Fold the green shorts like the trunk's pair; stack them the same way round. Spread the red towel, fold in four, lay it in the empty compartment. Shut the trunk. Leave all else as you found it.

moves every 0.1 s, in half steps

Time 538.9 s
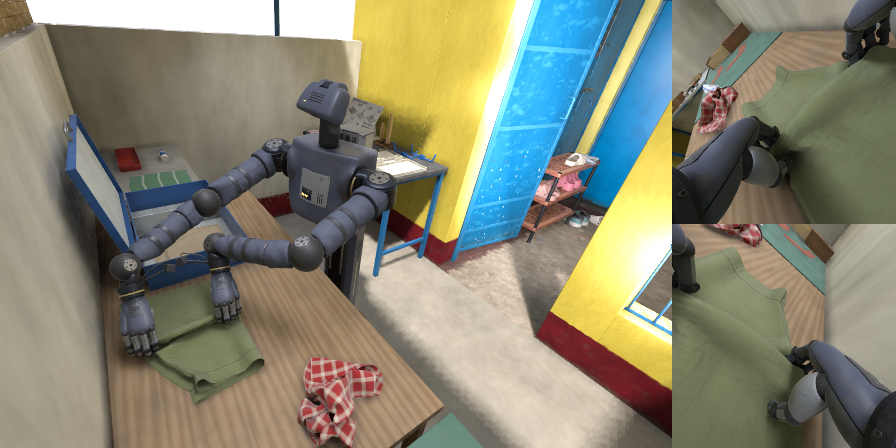C531 R384698403500600500551500414048t515515624i521577625m504578625r487575622l472577609e399635493 L425698429500600499461501592004t518455620i522436625m504436624r487439622l472438609e488632426

Rt501519498i500491499m500495499
Rt502523496i500488498m500494499
Rt502522494i499488498m500494499r500498500l500498500
Rt501512497m500495500r500496500l500496500
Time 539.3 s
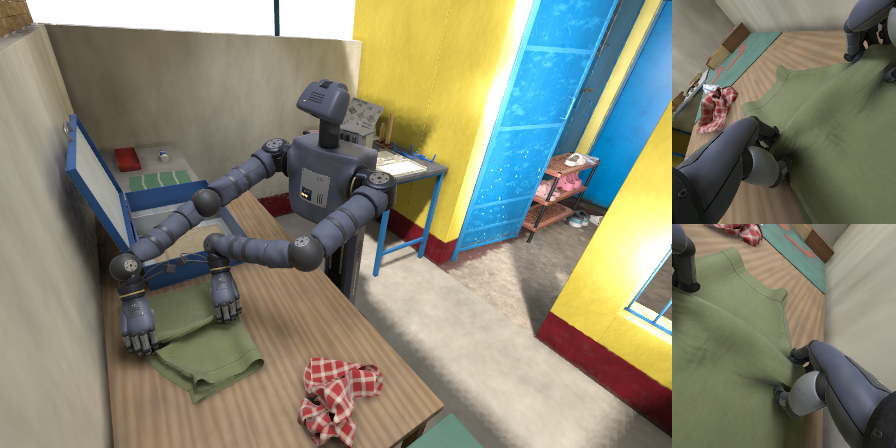C531 R384698403500600500551500414016t517538620i521567624m504571624r487570622l472573609e399635493 L425698429500600499461501592004t518455620i522436625m504436624r487439622l472438609e488632426

Rt500504499m500496500r500495500l500495500
R498510501t499498501i500496500r500496500l500495500
Rr500497500
Rt500499501r500497500l500498500
Rt500501501i500497500m500499501l500498500
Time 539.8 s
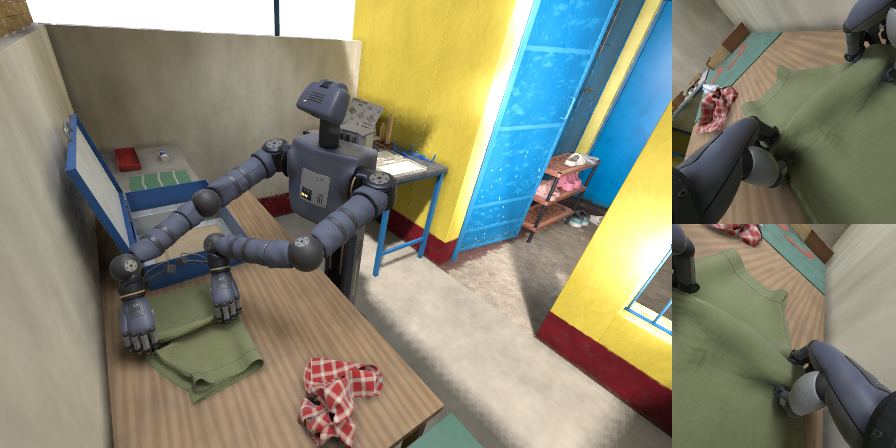C531 R384698403500600499551499414016t516536622i521565624m504568624r487565622l472567609e400635493 L425698429500600499461501592004t518455620i522436625m504436624r487439622l472438609e488632426

Rt501508498i500493499m500497500
Rt501512496i500491498m500495499r500499500l500498500
Rt501516494i500488497m501493499r500498500l500498500
Rt501517493i499487496m501494498r500497500l500498500
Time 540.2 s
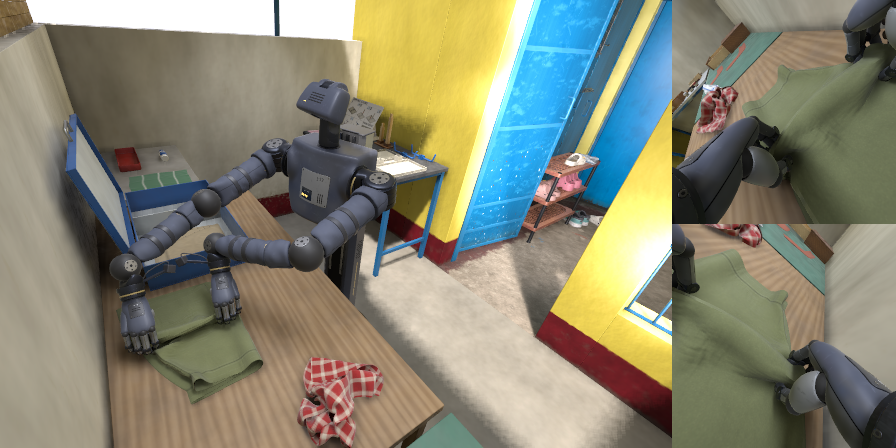C531 R384698403500600499551499414007t516541621i521562624m504564624r487563622l472564609e400635493 L425698429500600499461501592004t518455620i522436625m504436624r487439622l472438609e488632426

R498510501t502518492i499486496m500494498l500498500
Rt502518492m500494498r500498499l500498500
Rt502518491i500485495r500498499
Rt502519491m500494499r500498500l500498500
R496512501i499484495m500493499r500498500
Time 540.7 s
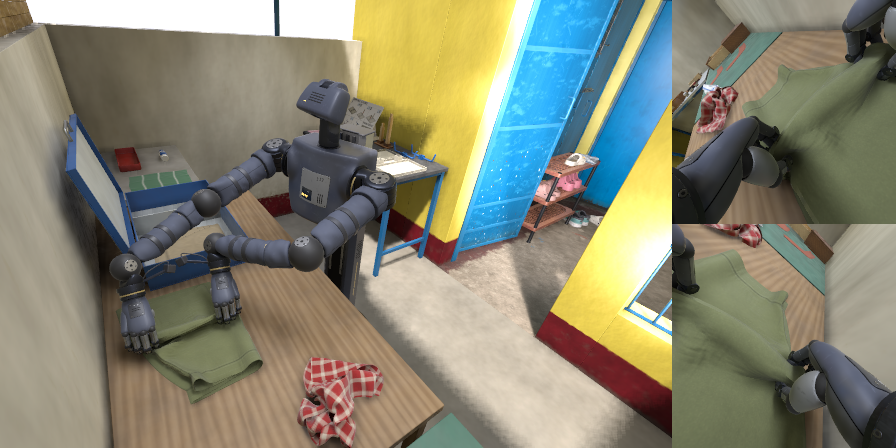C531 R384698403500600499551499414005t516542621i521561624m504562624r487560622l472561609e400635493 L425698429500600499461501592004t518455620i522436625m504436624r487439622l472438609e488632426

Rt502519491m500493498r500498500l501498500
Rt502520491m500493498r500497500
Rt502521490i500483494l500498500
Rm501493498
Rt502522490
Rm500492497r500498499l500499500
